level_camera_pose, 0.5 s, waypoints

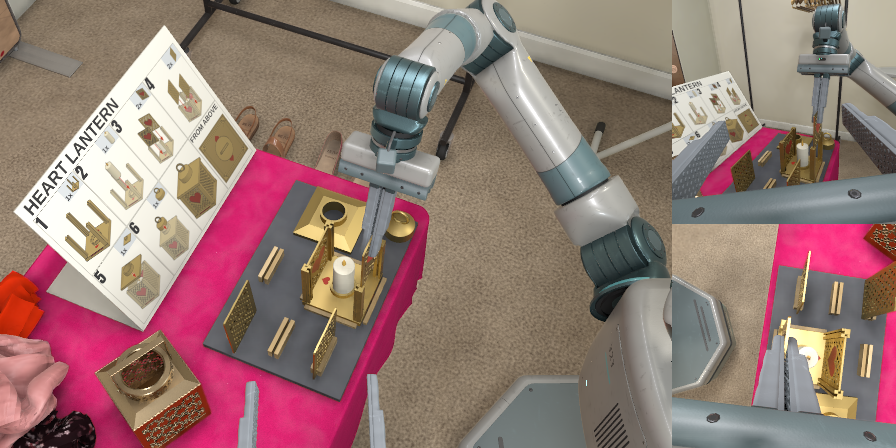R 58 955 604, -14 93 -34, -92 0 39, 2. L -22 834 329, -2 7 100, 99 -10 2, 128. Base. Camera 1150, 1 83 56, 100 -1 0
R515739401486593466408500539002 L494709332498507600599490502128 B500500500

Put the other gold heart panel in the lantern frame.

R514759401486593466408500539000 L495709332498507600599490502128
